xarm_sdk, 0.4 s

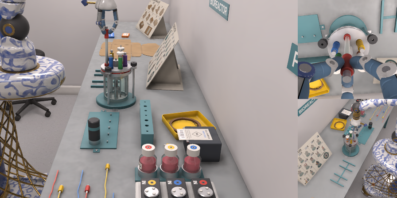R 401 135 332, 0 -1 -100, 47 88 -1, 12, tips 0 -14 146, 11 6 147, -13 7 146. Base. Camera 705 -1297 668, -7 91 -41, 100 9 3
arm.set_servo_cartesian([401.4, 135.5, 332.0, -179.6, 0.1, 152.1])
arm.set_gripper_position(69)
arm.move_thumb(0.0, -13.8, 146.0)
arm.move_index(11.3, 6.0, 146.5)
arm.move_middle(-12.8, 7.4, 146.4)
base.move(0.0, 0.0, 0.0)

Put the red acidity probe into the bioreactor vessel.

arm.set_servo_cartesian([401.7, 135.8, 322.3, -179.6, 0.1, 152.1])
arm.set_gripper_position(1)
arm.move_thumb(0.0, 1.7, 137.7)
arm.move_index(-8.6, -4.9, 133.6)
arm.move_middle(6.6, -4.1, 134.0)
base.move(-0.1, 0.0, 0.0)
